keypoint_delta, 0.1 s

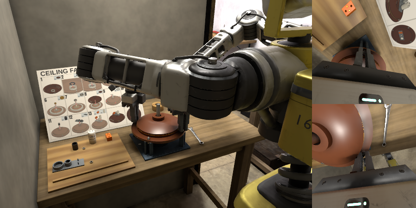R 98 452 752, 0 100 0, 93 0 38, 9. L -90 453 829, 0 100 0, 38 0 93, 9. Base. Camera 542, 0 42 91, 100 1 0

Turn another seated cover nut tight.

R500500500504500502496500499 L502500501507500490491500513 B500500500
